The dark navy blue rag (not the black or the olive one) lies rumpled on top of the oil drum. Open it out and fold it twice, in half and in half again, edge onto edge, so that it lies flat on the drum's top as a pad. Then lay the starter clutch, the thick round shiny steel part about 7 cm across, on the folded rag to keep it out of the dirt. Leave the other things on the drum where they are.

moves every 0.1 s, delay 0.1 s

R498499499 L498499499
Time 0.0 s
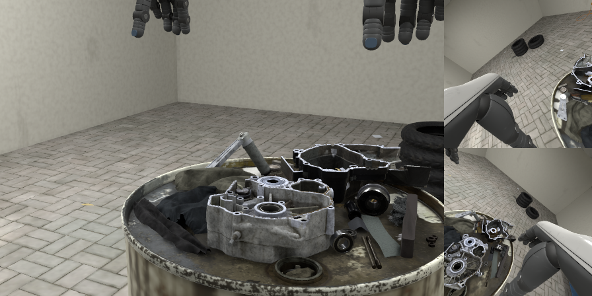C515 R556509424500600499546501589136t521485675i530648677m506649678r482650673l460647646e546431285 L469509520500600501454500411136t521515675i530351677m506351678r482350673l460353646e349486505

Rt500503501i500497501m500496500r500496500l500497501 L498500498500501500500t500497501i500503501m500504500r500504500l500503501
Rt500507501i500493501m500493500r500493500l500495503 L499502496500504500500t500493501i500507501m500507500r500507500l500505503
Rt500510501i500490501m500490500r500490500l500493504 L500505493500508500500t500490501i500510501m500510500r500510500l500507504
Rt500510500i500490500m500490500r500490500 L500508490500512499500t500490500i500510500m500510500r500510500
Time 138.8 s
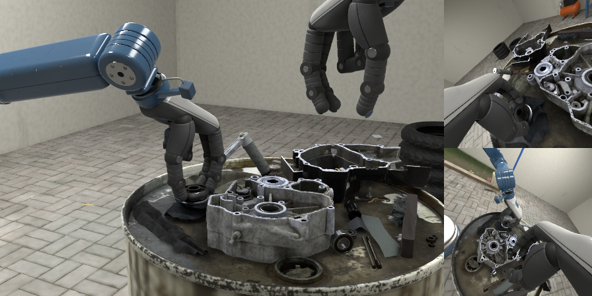C515 R545533428505600493441508580045t522533676i533600678m509600678r486557594l470555585e560480302 L488580472500600499439499421045t521468677i534401678m509402678r486439580l469440572e363533487

L499504499
L499503499
L499504499
L499503500
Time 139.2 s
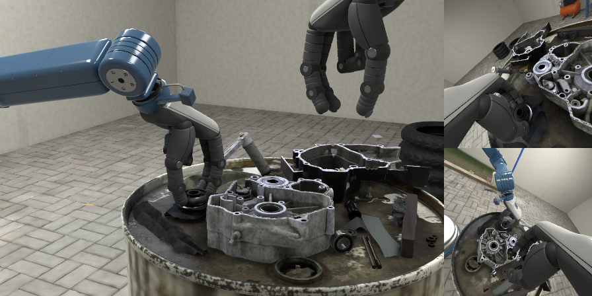C515 R545533428505600493441508580045t522533676i533600678m509600678r486557594l470555585e560480302 L488582471500600499439499421045t521468677i534401678m509402678r486439580l469440572e363534487

L499504500e501499500
L498503500
L499498500
hold
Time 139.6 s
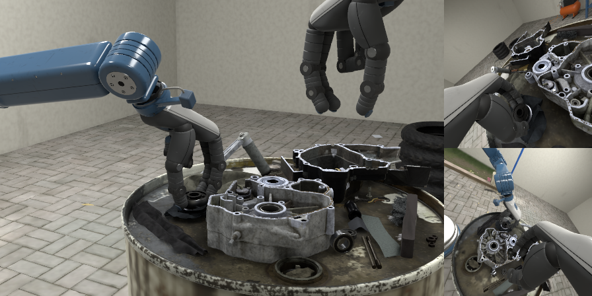C515 R545533428505600493441508580045t522533676i533600678m509600678r486557594l470555585e560480302 L488583471500600499439500421045t521468677i534402678m509402677r486439580l469440572e363533487

L499498500
hold
hold
L498499499
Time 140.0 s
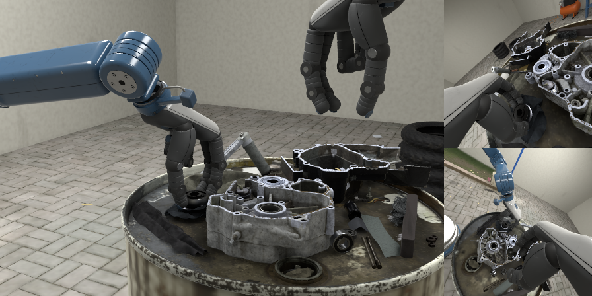C515 R545533428504600493441508580045t522533676i533600678m509600678r486557594l470555585e560480302 L488582472500600499439499421045t521468677i534402678m509402678r486439580l469440572e363533487

Li499509498
Lt501487498i499505499m499505499r500501502l501501502
Lt501497499i499499500m500498500r500501505l501502504
Lt500503500i500494500m500494500r500501509l501503510
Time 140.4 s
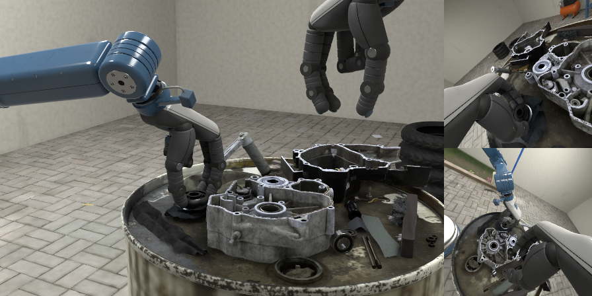C515 R545533428505600493441508580045t522533676i533600678m509600678r486557594l470555585e560480302 L488582471500600499439500421046t521468677i534400678m509401678r486441582l469442574e363533487

Lt500504500i500494500m500494500r500502506l501502506
Lt500504500i500495500m500495500r500501503l500501503
L499499500501500500500i500498500m500498500r500500503l500500503
Lt500501500r500500503
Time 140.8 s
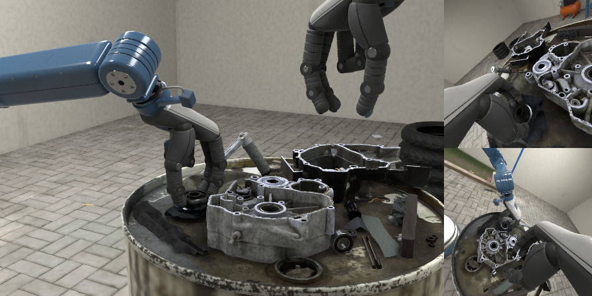C515 R545533428505600493441508580045t522533676i533600678m509600678r486557594l470555585e560480302 L488582472500600499439500421056t521472677i534395678m509395678r486442589l469444581e363533487

Lr500500503
Lr500501502l501501502
Lr500501502
L498498499r500501502
L498496499
L499493500
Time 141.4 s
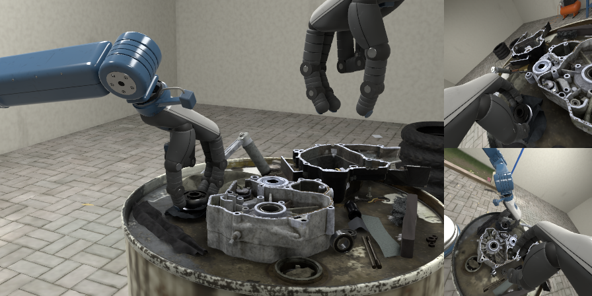C515 R545533428505600493441508580045t522533676i533600678m509600678r486557594l470555585e560480302 L488582471500600500439500421057t521473677i534395678m509394678r486443594l470445585e363533487

L499488500
L498483500
L496477500500501500500
L492473501500502500500
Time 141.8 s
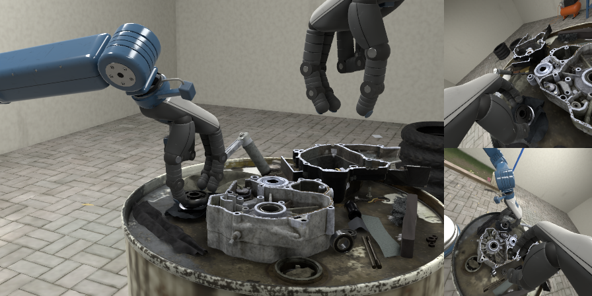C515 R545533428505600493441508580045t522533676i533600678m509600678r486557594l470555585e560480302 L488577472500600500439500421057t521473677i534394678m509394678r486443594l470445585e363531488

L487468503500504500500
L482464505500506500500
L476464508500508500500
L469466511499509500500e470480516
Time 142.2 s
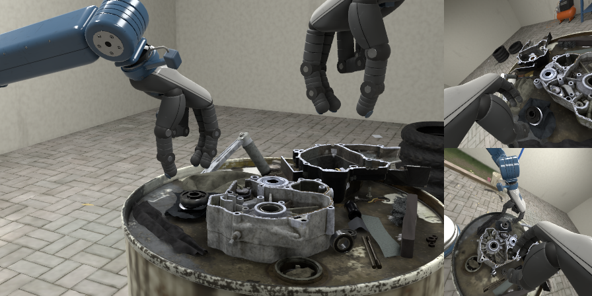C515 R545533428504600493441508580045t522533676i533600678m509600678r486557594l470555585e560480302 L483566473500600501435501424057t521473677i534394678m509394678r486443594l470445585e360527491

L464467513499509500500e463479516
L462467515499509500500e460479514
L462470514499510501500
L465472513499509501500
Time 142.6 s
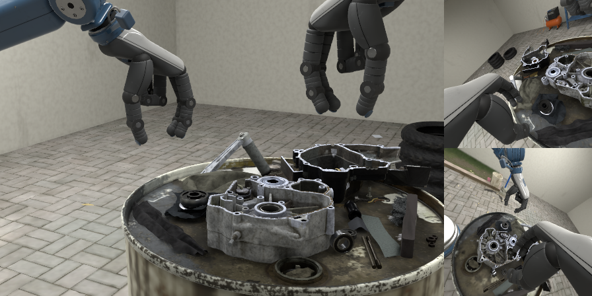C515 R545533428504600493441508580045t522533676i533600678m509600678r486557594l470555585e560480302 L470552478501600501426501433057t521473677i534394678m509394678r486443594l470445585e344519498

L473478510499507500500
L482485507499505500500
L490493503
hold
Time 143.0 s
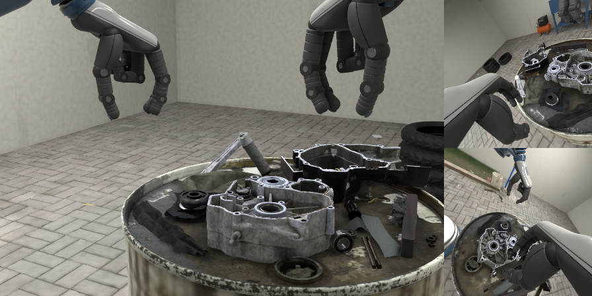C515 R545533428505600493441508580045t522533676i533600678m509600678r486557594l470555585e560480301 L458543482501600500419501442057t521473677i534394678m509394678r486443594l470445585e330513500

L499499500
L499499500
hold
hold
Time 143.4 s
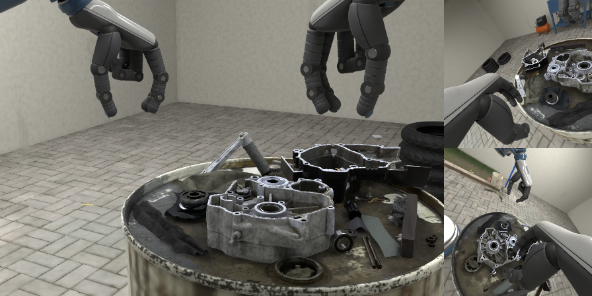C515 R545533428504600493441508580045t522533676i533600678m509600678r486557594l470555585e560480302 L458543483500600500419500442057t521473677i534394678m509394678r486443594l470445585e330513500

hold
hold
hold
hold
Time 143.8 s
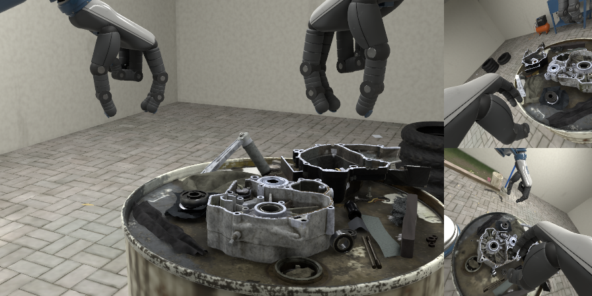C515 R545533428505600493441508580045t522533676i533600678m509600678r486557594l470555585e560480302 L458543483500600500419500442057t521473677i534394678m509394678r486443594l470445585e330513500

hold
hold
hold
hold
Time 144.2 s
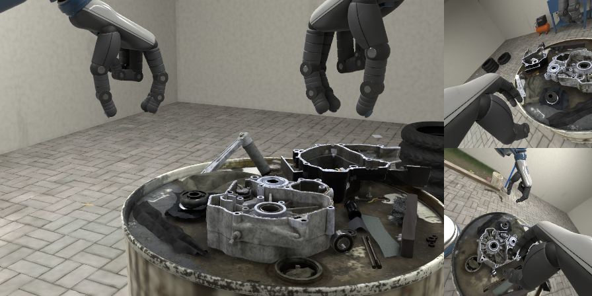C515 R545533428505600493441508580045t522533676i533600678m509600678r486557594l470555585e560480302 L458543483500600500419500442057t521473677i534394678m509394678r486443594l470445585e330513500

done
